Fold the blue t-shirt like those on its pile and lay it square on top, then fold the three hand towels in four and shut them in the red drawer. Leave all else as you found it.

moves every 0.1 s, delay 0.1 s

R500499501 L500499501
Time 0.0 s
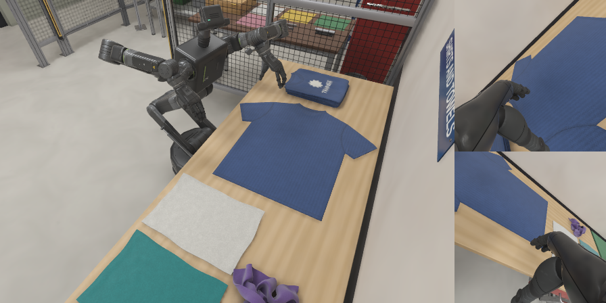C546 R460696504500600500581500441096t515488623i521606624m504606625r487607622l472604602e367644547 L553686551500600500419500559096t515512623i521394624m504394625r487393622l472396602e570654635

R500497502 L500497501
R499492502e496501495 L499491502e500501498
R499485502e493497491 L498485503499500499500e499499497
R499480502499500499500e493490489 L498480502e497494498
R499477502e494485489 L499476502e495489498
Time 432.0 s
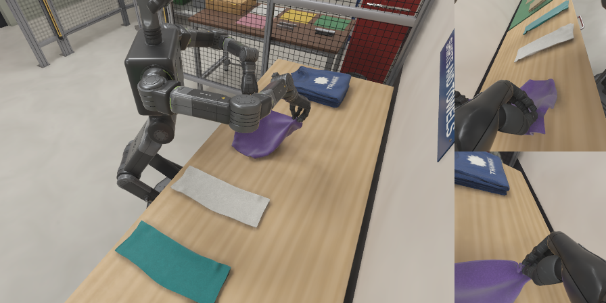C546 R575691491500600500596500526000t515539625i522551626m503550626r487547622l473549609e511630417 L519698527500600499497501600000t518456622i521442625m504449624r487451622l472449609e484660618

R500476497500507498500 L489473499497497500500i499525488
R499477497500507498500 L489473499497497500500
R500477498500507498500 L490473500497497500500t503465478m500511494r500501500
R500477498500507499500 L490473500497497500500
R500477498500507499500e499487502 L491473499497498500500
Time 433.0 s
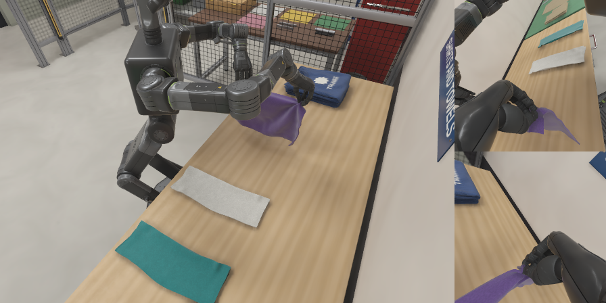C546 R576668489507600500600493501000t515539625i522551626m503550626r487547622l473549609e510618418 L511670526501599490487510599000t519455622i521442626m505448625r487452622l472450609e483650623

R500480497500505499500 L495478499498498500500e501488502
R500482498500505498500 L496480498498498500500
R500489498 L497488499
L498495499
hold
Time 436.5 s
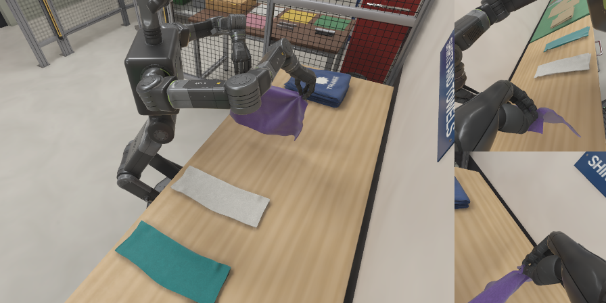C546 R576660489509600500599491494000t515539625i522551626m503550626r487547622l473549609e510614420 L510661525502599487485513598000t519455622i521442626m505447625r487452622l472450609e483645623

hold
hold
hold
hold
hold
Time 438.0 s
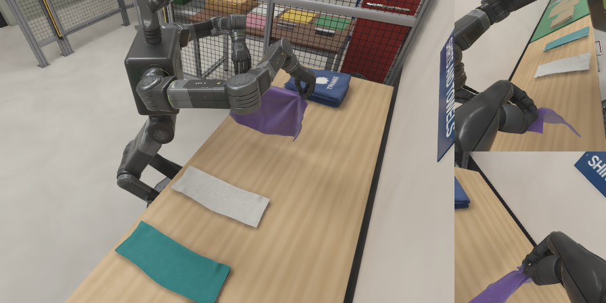C546 R576660489509600500599491494000t515539625i522551626m503550626r487547622l473549609e510614420 L510661525502599487485513598000t519455622i521442626m505447625r487452622l472450609e483645623

hold
hold
hold
R504501507500500501500 L504501507501500500500
R508504515 L509503515503500501500
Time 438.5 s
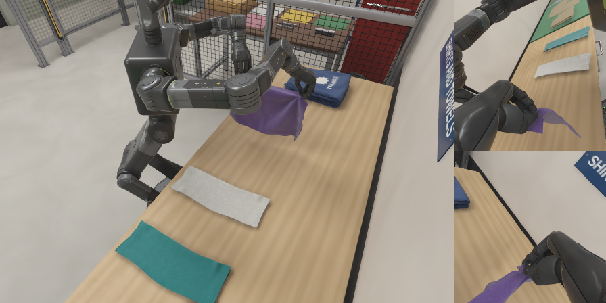C546 R576660489509600500599491494000t515539625i522551626m503550626r487547622l473549609e510614420 L510661526502599487485513598000t519455622i521442626m505447625r487452622l472450609e483645623

R510508517499500502500 L510506517504500501500
R509511515499501502500 L508509514504500500500
R506515510e505504514 L506514510503500500500
R503519505500500500500 L503518506
R500520499 L499520501
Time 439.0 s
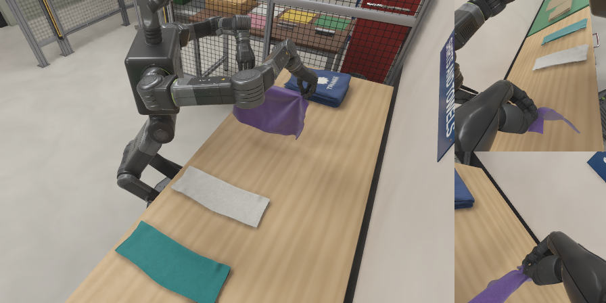C546 R581666497505600499600495493000t515539625i522551626m503550626r487547622l473549609e514616429 L515666533501600492484508598000t518455622i521442626m505447625r487452622l472450609e481646625

R497520494 L496521495
R493518486 L492520487
R489517479 L488518480
R488516477 L487517477
R488516477 L487518478
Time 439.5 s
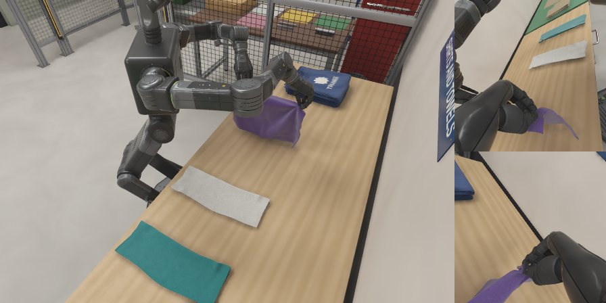C546 R578677491505600499600495493000t515539625i522551626m503550626r487547622l473549609e513621424 L512676528501600492484508598000t518455622i521442626m505447625r487452622l472450609e480651624

R488517479 L487518479
R488518479e492505480 L487519480
R489518479 L488519480
R489517479 L488519480
R488517479 L487519479
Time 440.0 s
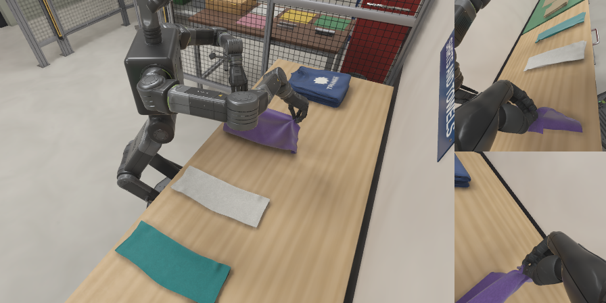C546 R572687481505600499600495493000t515539625i522551626m503550626r487547622l473549609e509625414 L506686517501600493484508598000t518455622i521442626m505447625r487452622l472450609e485657618

R488518478 L487519479
R488518478 L487518479
R488517479 L487517479
R488516479 L486517479
R488515479 L487517480
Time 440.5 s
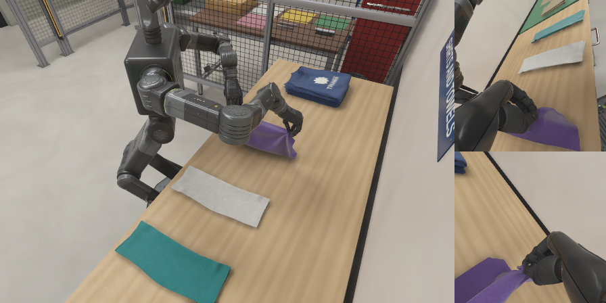C546 R566696470505600499600495493000t515539625i522551626m503550626r487547622l473549609e504630404 L500696506501600493484507598000t518455622i521442626m505447625r487452622l472450609e489665610

R488515479e488505484 L487517480
R488514479e487504484 L487516480e506513481
R489513480e487506485 L487515481
R489512481e486504484 L487514481
R489512482 L487514481500500500500
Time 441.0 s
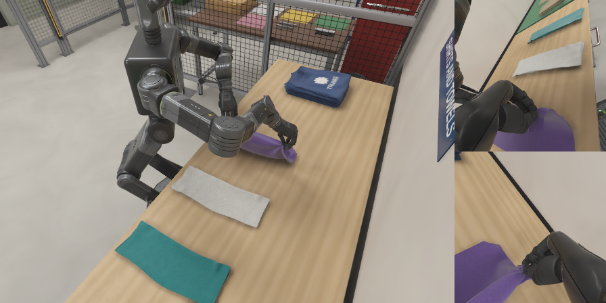C546 R560704459505600499600495493000t515539625i522551626m503550626r487547622l473549609e497633395 L495704496501600493484507598000t518455622i521442626m505447625r487452622l472450609e491672601

R489511482 L488513482
R490511482 L489512483
R490510484 L489511484
R490509485 L489511485
R492507486 L490509487
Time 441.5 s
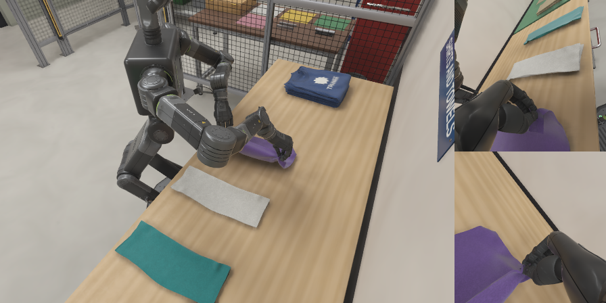C546 R555711450505600499600495493000t515539625i522551626m503550626r487547622l473549609e490636388 L489710486501600493484507598000t518455622i521442626m505447625r487452622l472450609e492679591

R495505491 L493506492
L496502498500500500500
hold
L498500501
R499498501
